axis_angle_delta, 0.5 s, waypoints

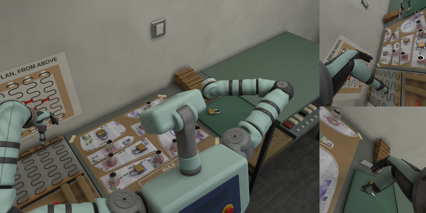R 500 -382 898, -2 -6 -100, 94 -35 0, 53, tips 13 6 104, 17 72 105, 3 72 105. L 465 329 1142, 0 0 -100, -77 64 0, 81, tips 13 10 103, 18 -89 104, 3 -90 105. Base. Camera -291 334 1800, 65 -39 -65, -53 -84 -3

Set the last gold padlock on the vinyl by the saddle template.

right position: 0.1 -8.5 -4.2; rotation: 0.47 -0.21 -0.86 6.9; gripper: 5.3; thumb: 0.0 0.0 0.0; index: 0.0 0.0 0.0; middle: 0.0 0.0 0.0
left position: 0.0 0.0 0.0; rotation: 0.90 0.40 0.17 0.1
base: 0.0 0.0 0.0
